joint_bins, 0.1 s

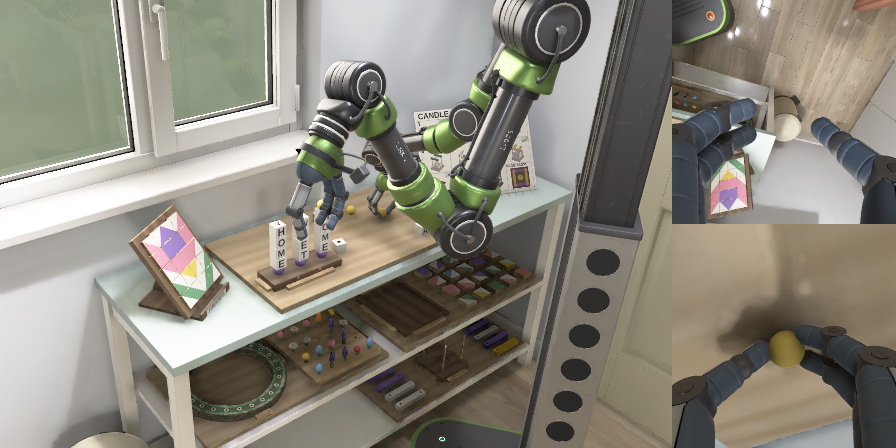R joints 26 12 53 -36 -77 -50, 435 -463 45, 16 -7 -98, 77 63 9, 19, tips 0 -18 144, 12 17 146, -12 18 146. L joints 30 9 140 -25 -110 -159, 386 448 498, 6 4 -100, 39 92 6, 43, tips 0 30 146, 12 -30 146, -12 -29 146. Torso joints 824. Base. Camera 104 1421 1075, 21 -84 -49, -96 -26 3

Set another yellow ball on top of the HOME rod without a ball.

122 123 144 126 121 117 7 128 128 128 128 128 128 128 128 128 128 128 128 128 128 128 87 128 128 128 128 128 128 128 128 128 128 128 128 128
